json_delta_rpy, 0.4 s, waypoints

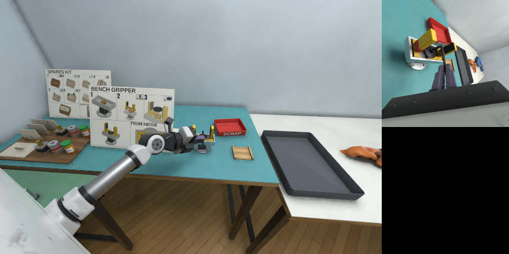R 670 224 971, 82 -40 -40, 20 -46 87, 5. Base. Camera 246 41 1387, 70 38 -61, 48 -88 0

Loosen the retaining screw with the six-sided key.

{"arm": {"position": {"x": -0.1, "y": -0.2, "z": 9.3}, "rotation": {"roll": 0.0, "pitch": 0.5, "yaw": 0.0}, "grip": 0.00}}
